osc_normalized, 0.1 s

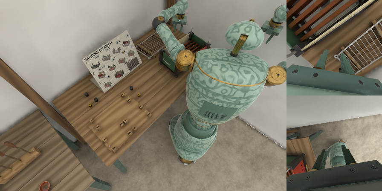R 479 -257 1069, 0 0 -100, -39 -92 0, 44. L 561 343 972, -9 -1 -100, -12 99 0, 37. Base. Camera -658 256 1912, 49 17 -85, 28 -96 -4

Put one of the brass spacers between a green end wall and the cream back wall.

[0.000, 0.000, 0.000, 0.000, 0.000, 0.000, 0.20, -0.009, 0.163, -0.018, 0.000, 0.022, -0.175, 0.33, 0.000, 0.000, 0.000]
